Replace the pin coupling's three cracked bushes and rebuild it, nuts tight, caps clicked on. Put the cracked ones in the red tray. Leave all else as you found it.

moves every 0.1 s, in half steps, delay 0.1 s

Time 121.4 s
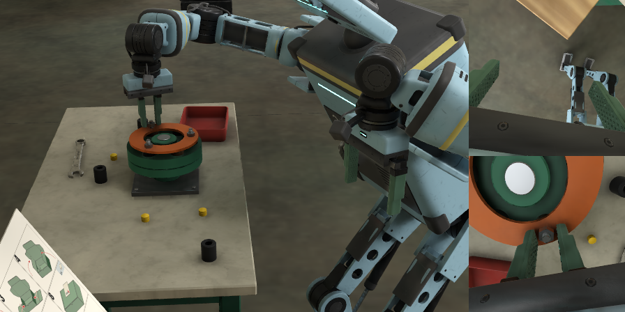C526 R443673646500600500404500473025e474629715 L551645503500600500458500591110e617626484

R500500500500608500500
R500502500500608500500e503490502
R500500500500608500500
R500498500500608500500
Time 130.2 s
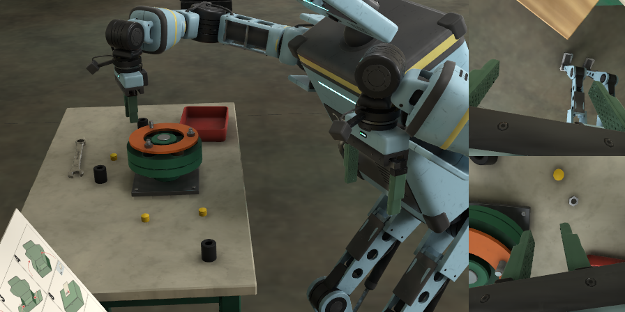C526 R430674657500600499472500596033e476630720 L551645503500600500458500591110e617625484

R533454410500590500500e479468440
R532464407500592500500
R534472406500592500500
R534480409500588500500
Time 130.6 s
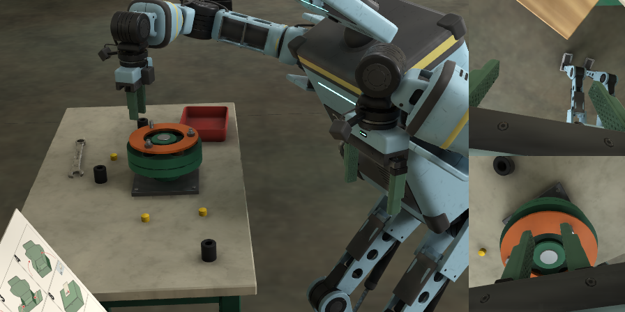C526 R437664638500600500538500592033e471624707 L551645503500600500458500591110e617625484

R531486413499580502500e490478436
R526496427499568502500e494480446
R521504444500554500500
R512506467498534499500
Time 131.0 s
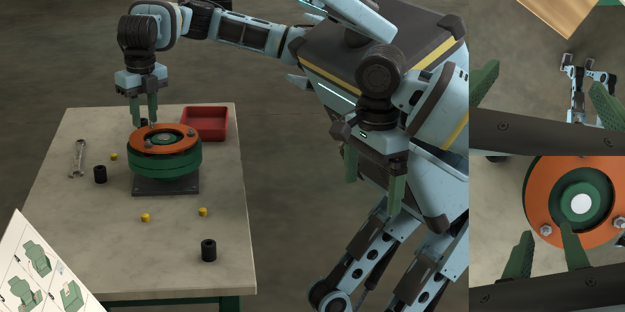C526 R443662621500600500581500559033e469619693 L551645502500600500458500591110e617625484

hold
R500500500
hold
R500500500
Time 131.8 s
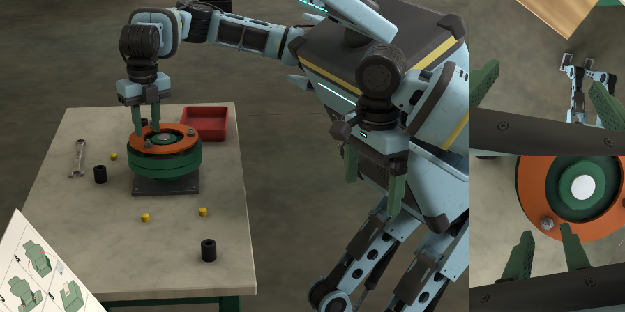C526 R444668618500600500586500551033e468621690 L551645503500600500458500591110e617625484

R500536500
R502528501
R500516500
hold
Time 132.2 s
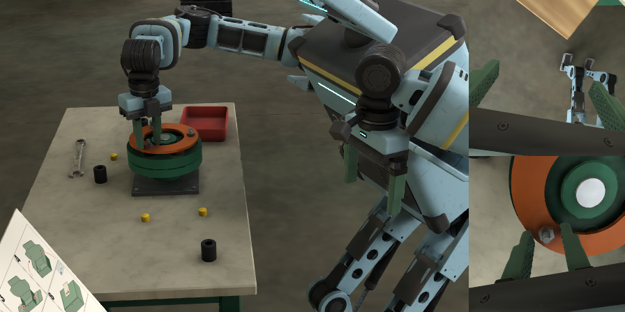C526 R444675618500600500586500552033e467625691 L551645503500600500458500591110e617625484

hold
R500500500500500500475
hold
hold
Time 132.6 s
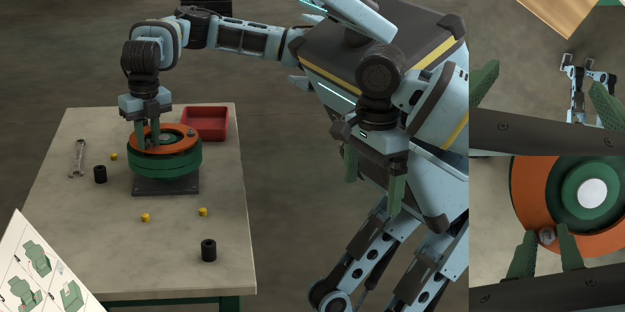C526 R444675618500600500586500552019e467625691 L551645503500600500458500591110e617625484

hold
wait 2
R500500500500454500500e502496504
R500500500500406500500
R500500500500388500500
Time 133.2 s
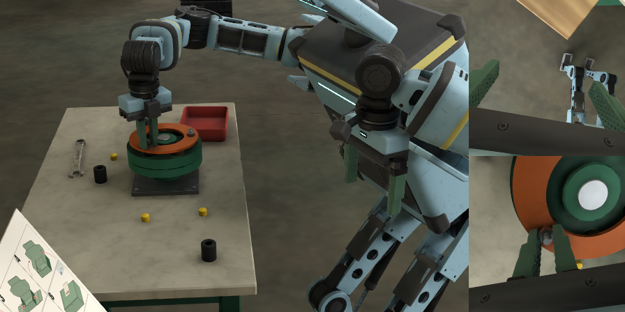C526 R444675618500600500579500562016e467625691 L551645503500600500458500591110e617626484

R500500500500388500500e499506502
R500500500501386498500
R500500500501386498500
R500500500501388498500e500508500
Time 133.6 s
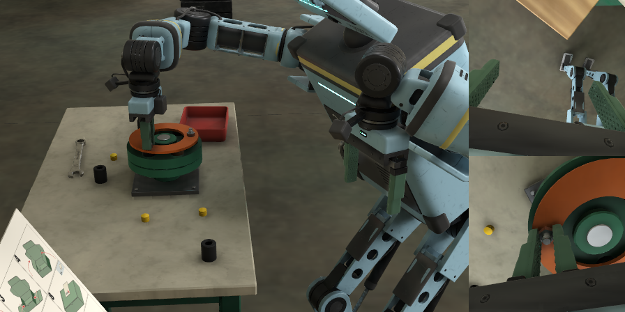C526 R444675618499600500507500600016e467626691 L551645503500600500458500591110e617625484

R500500500501388498500
R500500500501388498500e498504496
R500500500501386498500
R500500500501386498500
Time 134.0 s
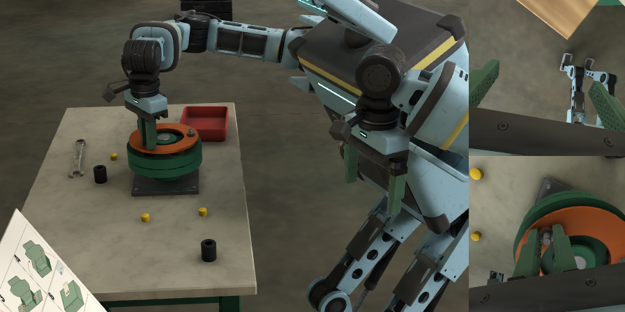C526 R444675618499600499431500572016e467628691 L551645503500600500458500591110e617626484

R500500500503386500500e500500497
R500500500503388500500
R500500500503386500500
R500500500501388498500
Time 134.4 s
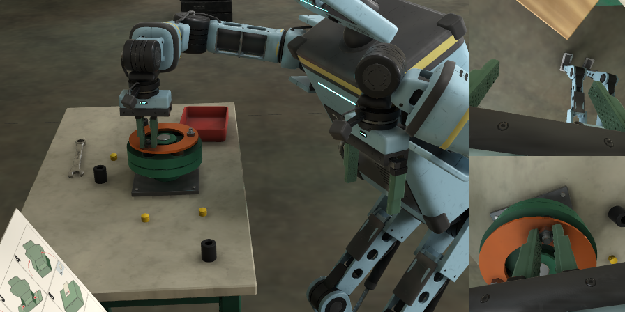C526 R444675618499600499400499496016e467629691 L551645503500600500458500591110e617625484

R500500500501388498500e500502500
R500500500501386498500
R500500500503386500500
R500500500503388500500e500500497
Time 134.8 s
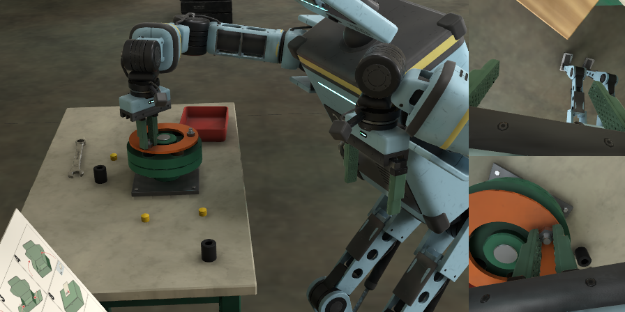C526 R444675618500600499436499423016e466630691 L551645503500600500458500591110e617625484

R500500500503388500500
R500500500503388500500
R500500500501386498500
R500500500501386498500e500500497
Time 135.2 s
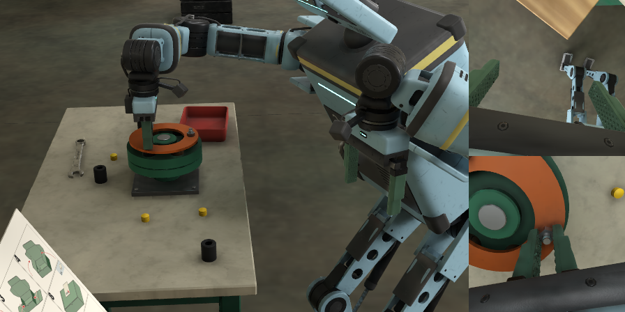C526 R444675618500600499514499401016e466631691 L551645503500600500458500591110e617626484

R500500500503394500500
R500500500503434500500
R500500500502476501500
hold
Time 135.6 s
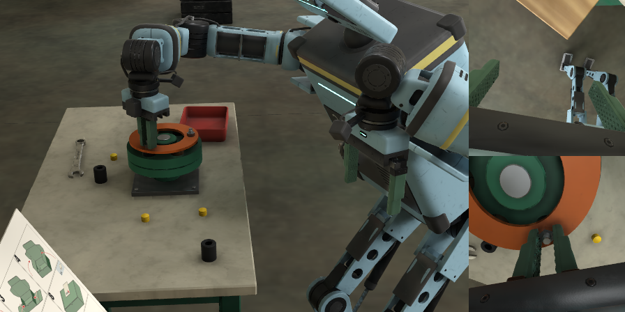C526 R444675618500600500574500433016e466632691 L551645503500600500458500591110e617625484

R500500500500500500500
hold
R500500500500500500510
R500500500500500500509
hold
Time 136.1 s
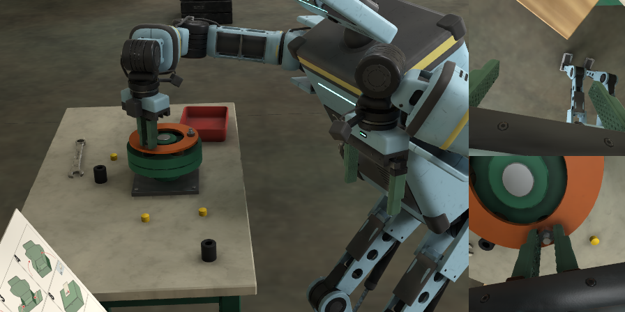C526 R444675618500600500576500435024e466632691 L551645503500600500458500591110e617625484

hold
R500500500500508500500
R500500500500544500500
R500500500500584500500e500494497
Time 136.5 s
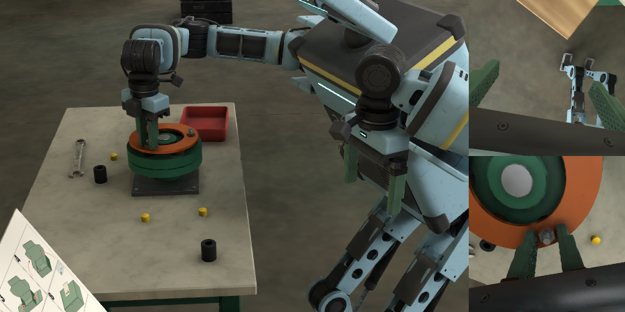C526 R444675618500600500571500430025e466632691 L551645503500600500458500591110e617625484

R500500500500604500500
R500500500500610500500
R500498500500610500500e502490501
R500500500500608500500
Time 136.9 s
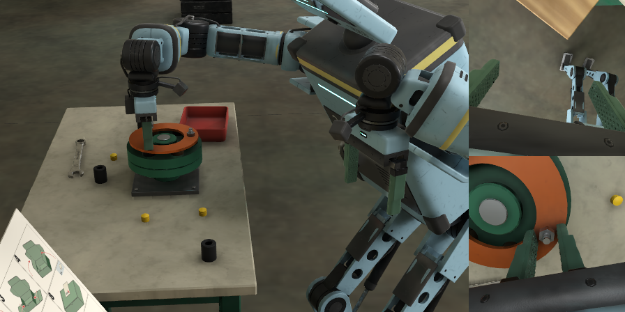C526 R444675618500600500503500400025e466632691 L551645503500600500458500591110e617626484

R500500500500608503500
R500504500502608501500
R500500500500608500500e500492500
R500500500500608500500
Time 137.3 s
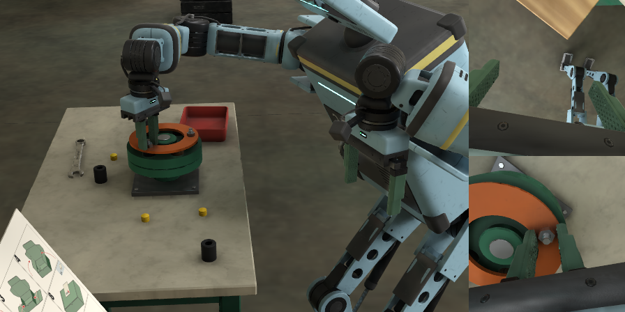C526 R444675618500600500431500428025e466631690 L551645503500600500458500591110e617625484

R500498500499610502500
R501496498499610502500e502492501
R500500500500608500500
R500500500500608500500
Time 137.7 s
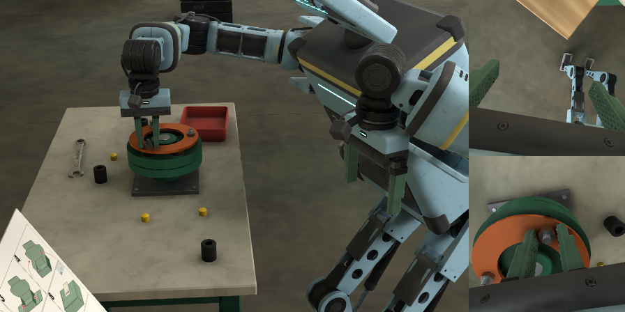C526 R444674618499600500400499501025e466629691 L551645503500600500458500591110e617626484

R500504500500608500500e500494503
R500500500499608502500
R500498500499610502500
R500500500499608502500e500496500
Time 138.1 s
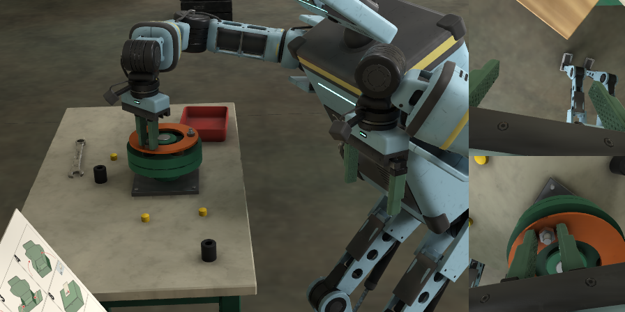C526 R444675618500600500431500572025e467628691 L551645503500600500458500591110e617625484

R499500502500608500500
R500500500500610500500e502490501 Le500502500
R500502500500608500500
R500500500499608502500
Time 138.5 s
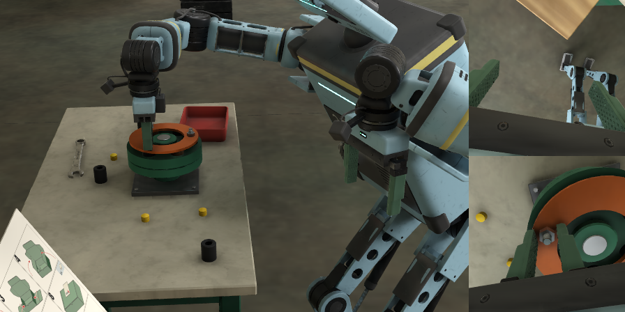C526 R444675618500600500505500600025e467627691 L551645503500600500458500591110e617625484

R500498500499608502500e502492504
R500500500499608502500
R500500500499608502500e503486502
R502502501500602500500
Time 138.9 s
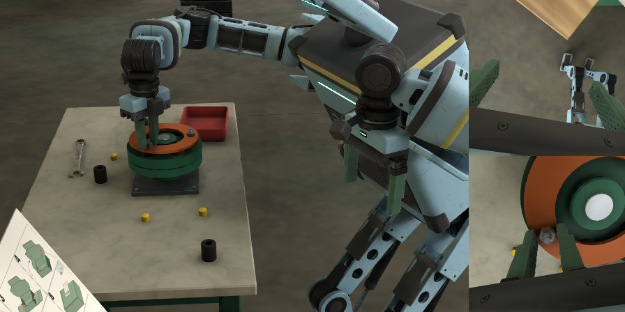C526 R444675618499600500575500566025e467625691 L551645503500600500458500591110e618625484

R500498500500564500500
hold
hold
R500500500500500500500
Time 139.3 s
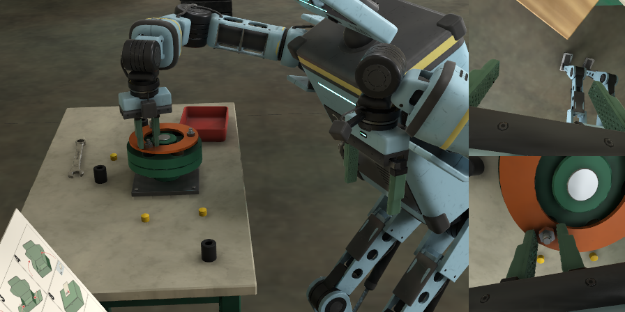C526 R444675618500600500595500533025e467624691 L551645503500600500458500591110e617625484

hold
R500500500500500500483
hold
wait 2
R500500500500492500500
